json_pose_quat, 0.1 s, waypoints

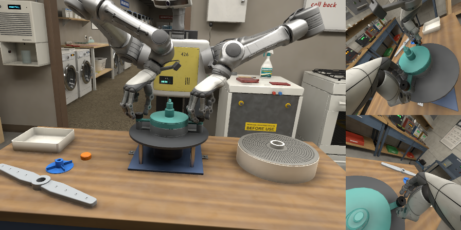R 551 -99 976, 0 1 -100, 65 -76 -1, 38, tips 14 24 134, 26 78 135, 7 78 136, -11 44 71. L 550 112 973, -1 2 -100, -65 76 2, 38, tips 14 -23 134, 26 -77 135, 6 -78 135, -11 -44 71. Base. Camera 1382 57 1245, -95 -5 -31, -6 100 4
{"right": {"position": [0.551, -0.099, 0.976], "rotation": [0.005, -0.937, -0.349, 0.000], "gripper": 0.038, "thumb": [0.014, 0.024, 0.134], "index": [0.026, 0.078, 0.135], "middle": [0.007, 0.078, 0.136], "ring": [-0.011, 0.044, 0.071]}, "left": {"position": [0.550, 0.112, 0.973], "rotation": [0.001, 0.345, -0.939, -0.009], "gripper": 0.038, "thumb": [0.014, -0.023, 0.134], "index": [0.026, -0.077, 0.135], "middle": [0.006, -0.078, 0.135], "ring": [-0.011, -0.044, 0.071]}, "base": [0.000, 0.000, 0.000]}

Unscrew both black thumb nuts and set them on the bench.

{"right": {"position": [0.551, -0.099, 0.975], "rotation": [0.001, -0.992, -0.124, 0.004], "thumb": [0.014, 0.023, 0.134], "ring": [-0.011, 0.044, 0.070]}, "left": {"position": [0.551, 0.111, 0.974], "rotation": [0.002, 0.128, -0.992, -0.003], "gripper": 0.039, "thumb": [0.015, -0.023, 0.134], "index": [0.026, -0.078, 0.135]}, "base": [0.000, 0.000, 0.001]}
